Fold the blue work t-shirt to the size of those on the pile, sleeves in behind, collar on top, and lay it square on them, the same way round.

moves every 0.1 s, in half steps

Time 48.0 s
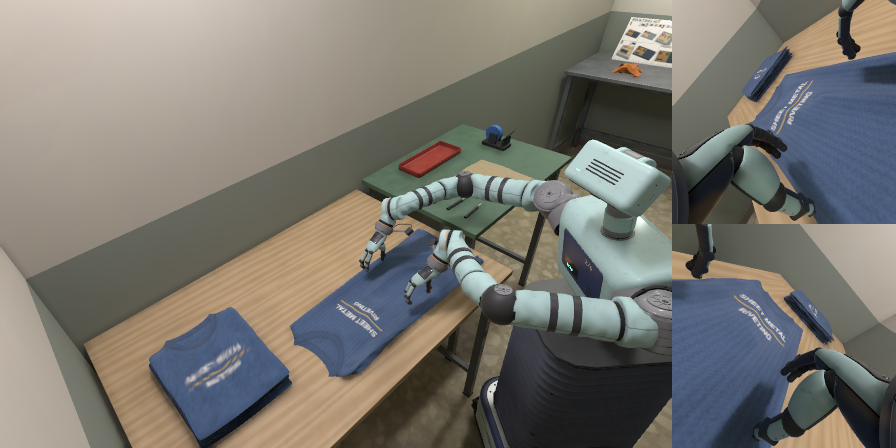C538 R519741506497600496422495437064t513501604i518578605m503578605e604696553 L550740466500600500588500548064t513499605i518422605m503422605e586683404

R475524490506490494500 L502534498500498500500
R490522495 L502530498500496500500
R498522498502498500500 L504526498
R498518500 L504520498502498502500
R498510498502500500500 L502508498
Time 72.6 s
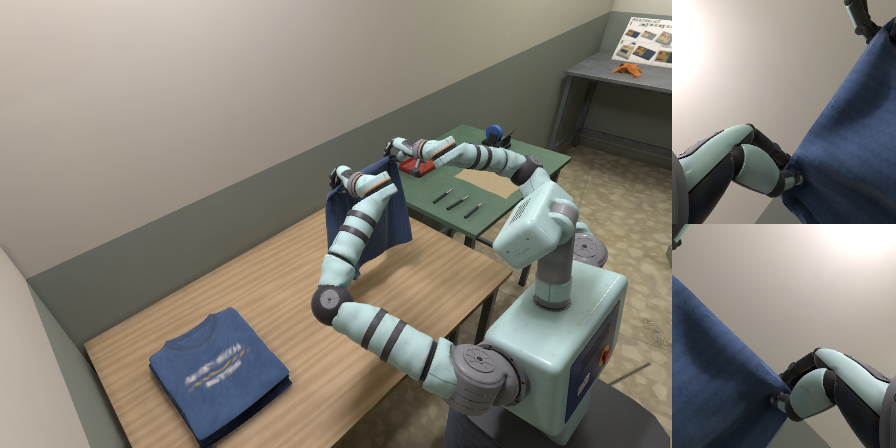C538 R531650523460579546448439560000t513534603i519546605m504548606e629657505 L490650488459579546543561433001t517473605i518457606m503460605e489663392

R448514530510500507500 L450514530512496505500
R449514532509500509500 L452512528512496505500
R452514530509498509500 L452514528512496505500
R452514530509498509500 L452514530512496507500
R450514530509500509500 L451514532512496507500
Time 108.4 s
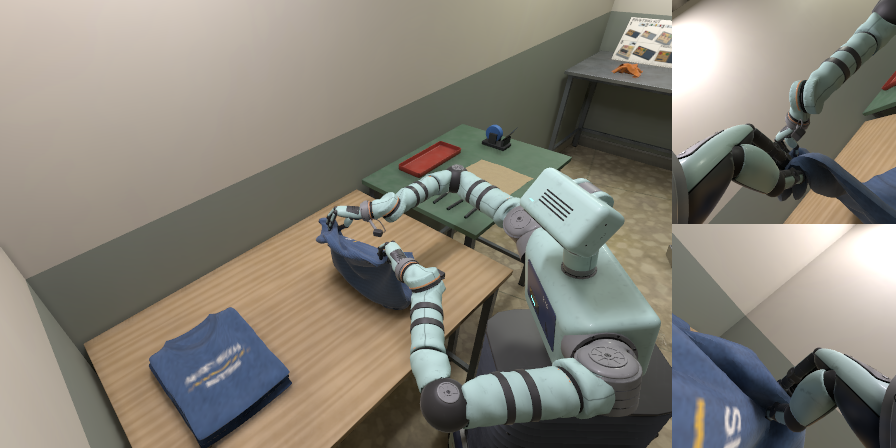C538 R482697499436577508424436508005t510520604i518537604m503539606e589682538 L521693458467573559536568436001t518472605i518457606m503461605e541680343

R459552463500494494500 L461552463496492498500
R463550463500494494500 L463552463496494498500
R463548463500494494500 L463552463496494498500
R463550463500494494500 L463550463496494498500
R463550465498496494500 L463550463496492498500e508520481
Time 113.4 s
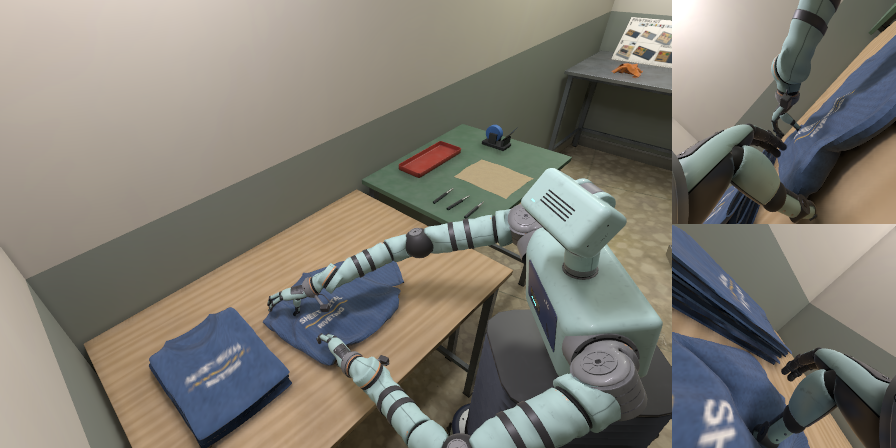C538 R442748464457590499410457496069t513498604i518580605m504580606e552701483 L481747422463583541556555438069t513501605i518420605m503420606e548704331

R508500503 L502492498
R508498501 L504490498
R510494501t501490497 L506488496
R512490501t501494497 L508484495
R512484501t500498498 L509482493
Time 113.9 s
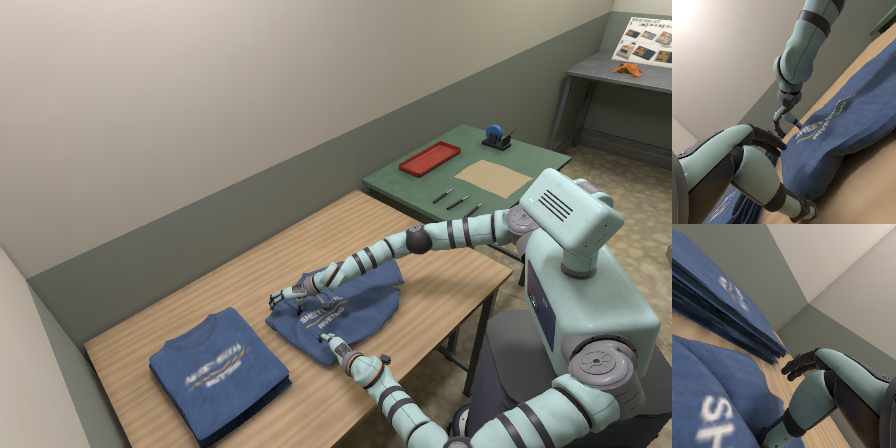C538 R444747464456590499410456497078t515489601i518580605m504580606e553701488 L482745421463584541556555438069t513501605i518420605m504420606e548702328

R514478499 L509480491
R516476499500500500500t499503501 L513476491
R516474499t499508503 L513476489
R516472501t498509503 L513476491
R518468503500498498500 L512470497496496498500
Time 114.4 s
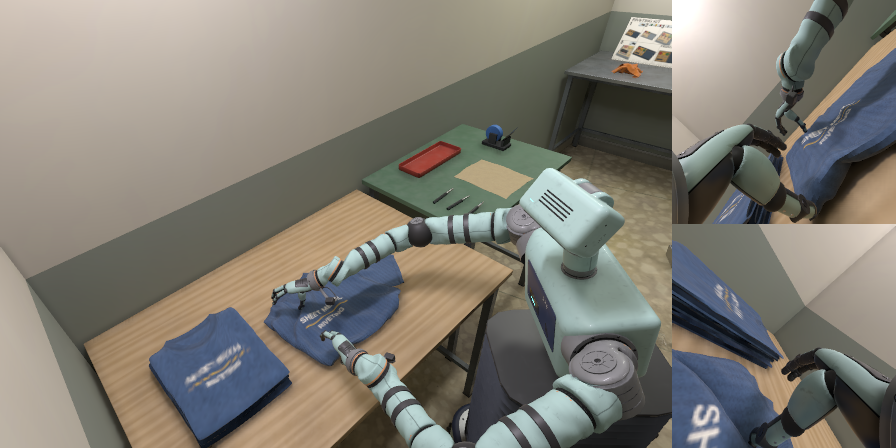C538 R447740464456590499410456496070t513497604i518580605m504580606e554700495 L484739419463584540556555438069t513501605i518420605m504420606e548698324

R519464508498498494500 L514464505494492494500
R519462510498496494500 L515462509492492493500
R519464510500496494500 L517462509492492493500
R519464510500498494500 L515462507492492493500
R521464512499496492500 L515466509492492493500
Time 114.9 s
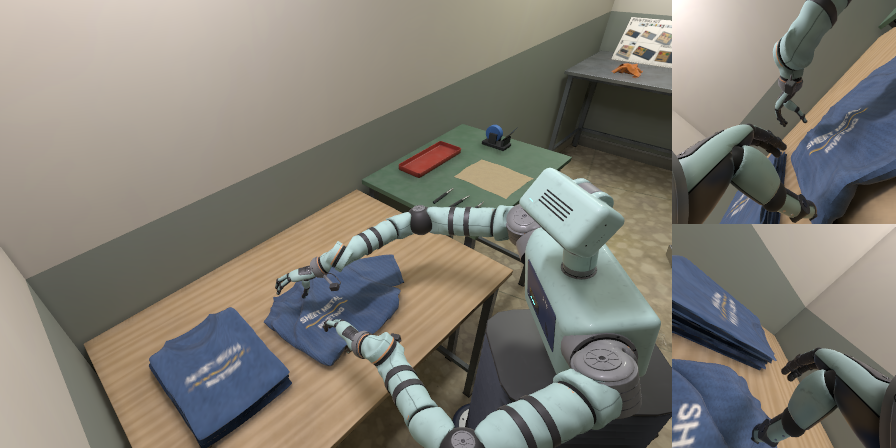C538 R452731467462592498408462494068t512499604i518580605m504580606e556694503 L488729421466588532564547439069t513501605i518420605m504420606e546687325

R524472522499494490500e508470527 L522474524493486491500e486464529
R530482532501494490500e514472531 L529480536493480489500
R533486539501494490500 L535484543493478487500
R535484539501492488500 L535484545493478487500
R533486537501492488500 L533486543493478489500
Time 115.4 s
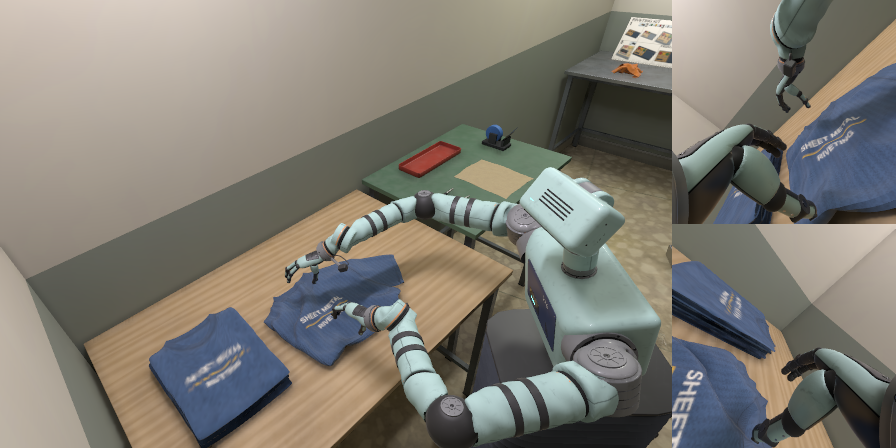C538 R460727476471596496405471488068t512499604i518580605m504580606e561686513 L496725431471594520579535451069t513501605i518420605m504420606e542680336

R531486535501492488500 L533486541493478489500
R533486535503492488500 L533486541493478487500
R533484535503494490500 L533484541493478489500
R533484537501494490500 L533484541493478489500
R533486537501492488500 L533486541493478489500
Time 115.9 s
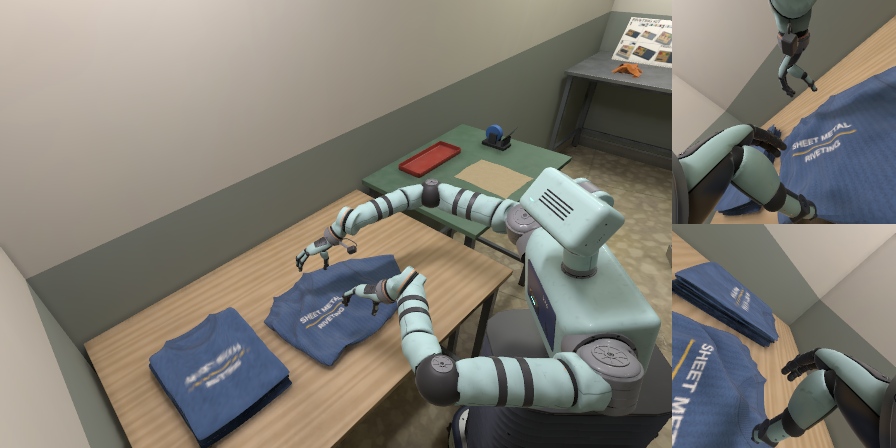C538 R469723487481598496404480481068t512499604i518580605m504580606e567682521 L505722442479597508592523467069t513501605i518420605m504420606e540676355

R530494530501492488500 L531494535495478490500e505484567
R528502526503492490500 L526504528497480490500e507490559
R526506526503492492500 L524508528499480490500
R526504526503492492500 L526508528499480492500
R528506528503492492500 L526508528499482492500
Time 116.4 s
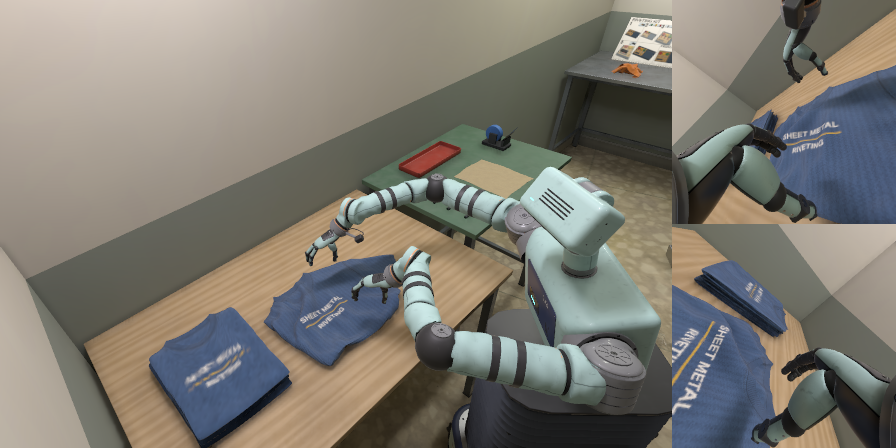C538 R476725495489599497404489473068t512499604i518580605m504580606e572680526 L512724451487599502598513486069t513501605i518420605m504420606e542673371

R528506526503492492500 L526506528501482490500
R526504526503492492500 L524506528501480490500
R526504526503492490500 L524508526499480492500
R526504526503492490500 L526508526499480492500
R526506524503492492500 L524508526499482492500
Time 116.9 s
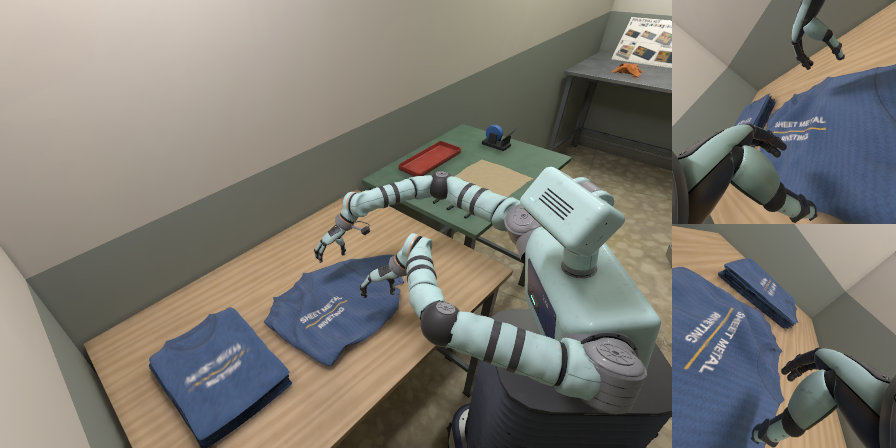C538 R483727503497600499406497466068t512499604i518580605m504580606e577680530 L518727459496600500600504503069t513501605i518420605m504420606e547673385

R519508517 L517510517500488494500
R512512507502498496500 L512512507500492496500
R508514501 L508514503500492498500
R506512500500498498500 L506512500502494498500
R506504500 L506506500
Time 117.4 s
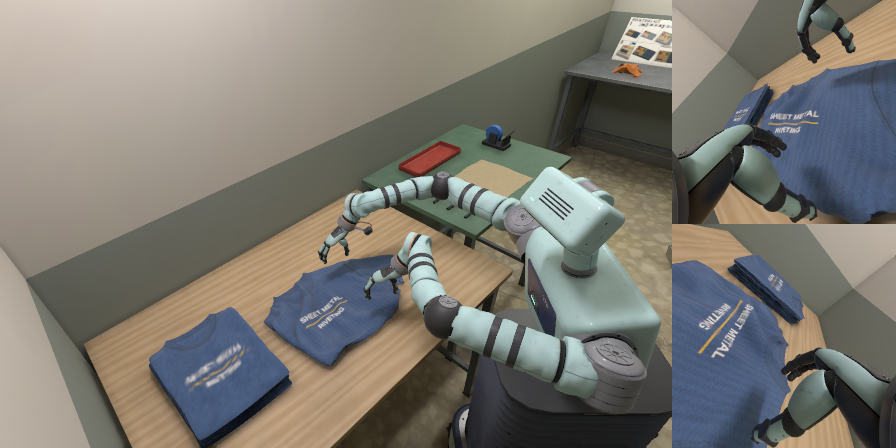C538 R486732506500600500407500463068t512499604i518580605m504580606e578682531 L521731462500600500599500512069t513501605i518420605m504420606e550676391

L502500498500498500500
R502496498 L502496498
hold
R502498498 L502498496
R502510498 L502510498
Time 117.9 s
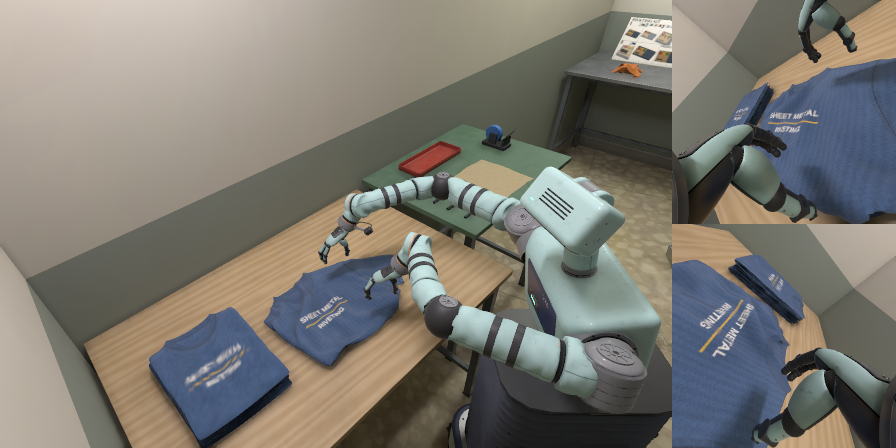C538 R486732506500600500407500463068t512499604i518580605m504580606e578682531 L521732462500600500599500513069t513501605i518420605m504420606e550676391

R502524498 L502524498
R500534498 L502534500
R500540498 L500538500502502502500
R500542498 L500540500
R500540496 L502540500500502500500
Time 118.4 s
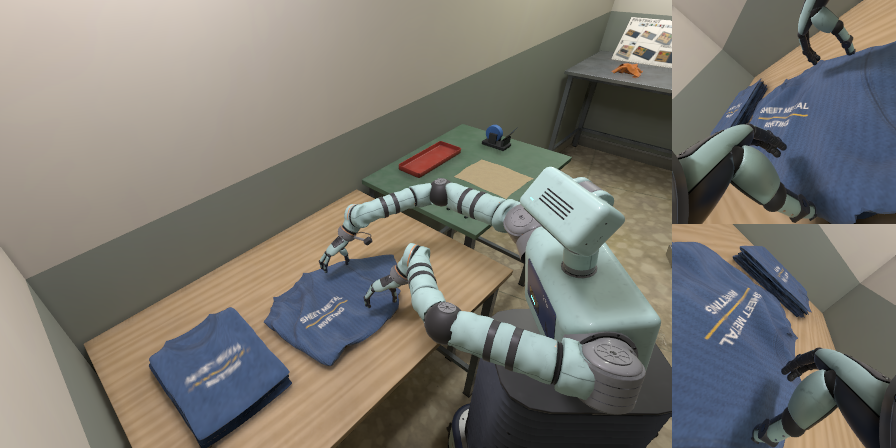C538 R485744506500600500407500463068t512499604i518580605m504580606e578687530 L521743463500600500599500512069t513501605i518420605m504420606e551682392

R502534496e494516494 L502536500
R502528498 L502528498
R502514498 L502514498
hold
hold
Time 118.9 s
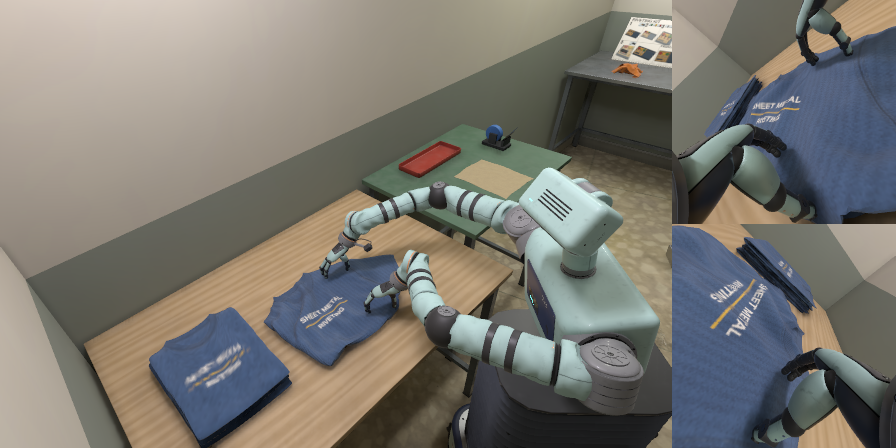C538 R485749506500600500407500463068t512499604i518580605m504580606e577690529 L521748463500600500599500512069t513501605i518420605m504420606e552687393

hold
hold
hold
R502496496
R502494496
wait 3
R502498498 L502498496
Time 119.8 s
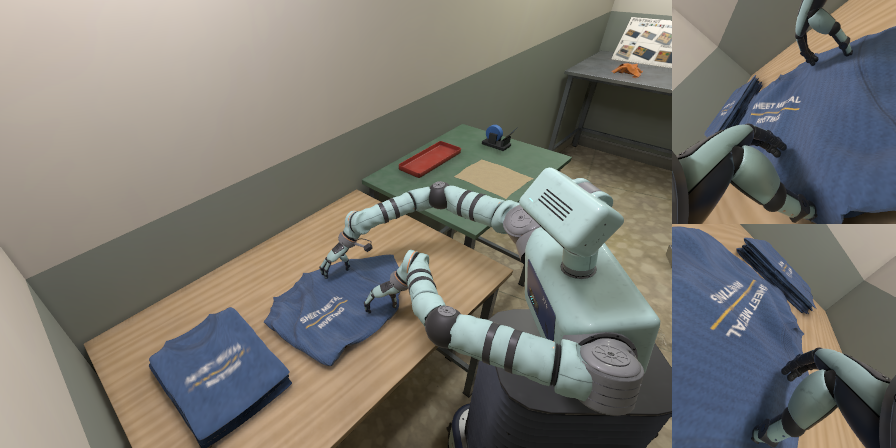C538 R485749506500600500407500463068t512499604i518580605m504580606e577690529 L521748463500600500599500512069t513501605i518420605m504420606e552687393

R502500498 L502500496
R502500496 L502502498
R502500496 L502504498
L502504498
R502500498 L502502498
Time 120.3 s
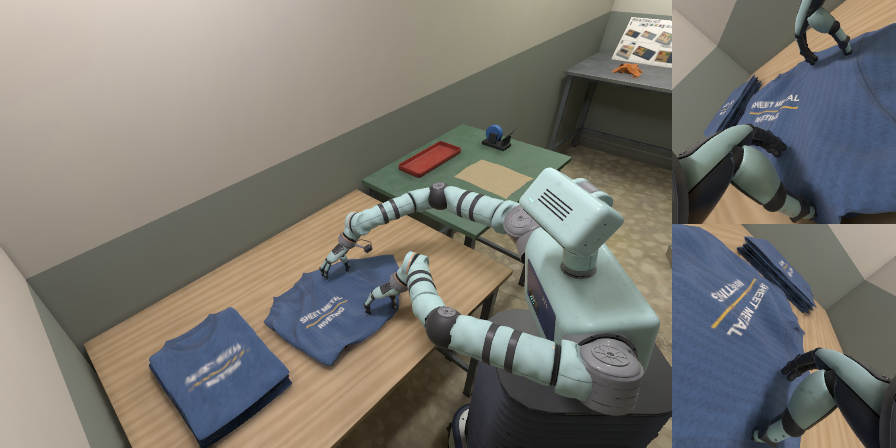C538 R485750506500600500407500463068t512499604i518580605m504580606e577690529 L521750463500600500599500512069t513501605i518420605m504420606e552688393

L502502496
R502498498 L502502496
R502500498 L502502498
L502502498
R502500496 L502502498
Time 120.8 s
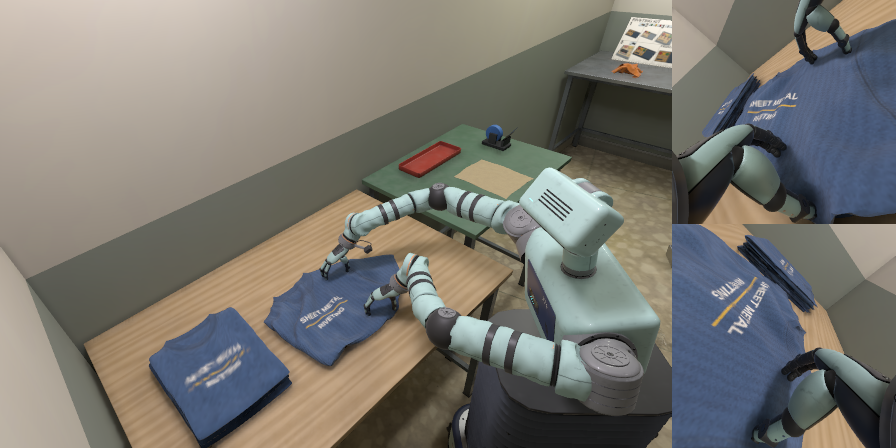C538 R485751506500600500407500463068t512499604i518580605m504580606e577691529 L521752463500600500599500512069t513501605i518420605m504420606e552689393

R502500496
R502500498 L502500496
R502500498
R502500498 Lt500499500
R502500498 L502500498
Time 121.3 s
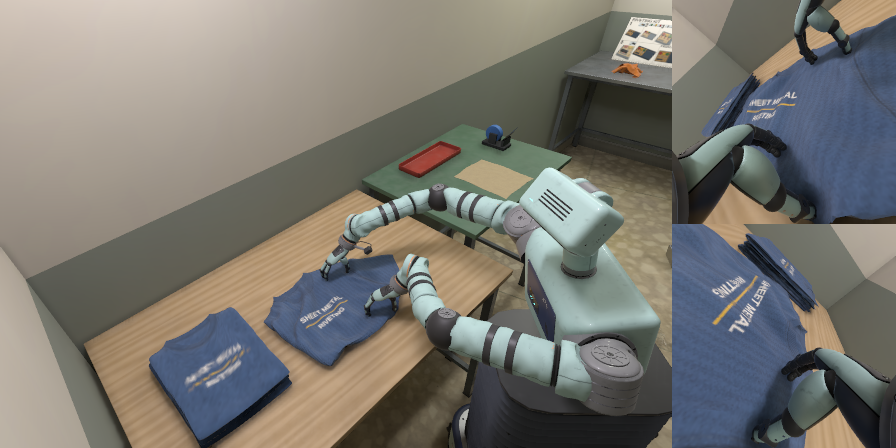C538 R485752506500600500407500463068t512499604i518580605m504580606e576691529 L521752463500600500599500512069t512501605i518420605m504420606e552689393

hold
hold
hold
R502498498t501499500 L502498498t501500500
R502500498m500500499 L502500498
R502502498
